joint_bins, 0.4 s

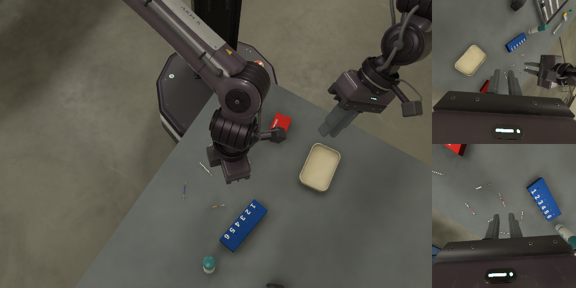R joints 109 7 -128 66 -64 31 -127, 596 -85 89, 0 0 -100, 99 11 0, 18. L joints 116 45 -113 98 -48 19 158, 587 109 205, 29 -47 -83, 4 -86 50, 16. Torso joints 725. Camera 884 -172 933, -38 7 -92, 15 99 2

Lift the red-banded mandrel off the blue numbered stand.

115 122 120 122 142 122 76 42 102 155 132 152 173 101 127 37 129
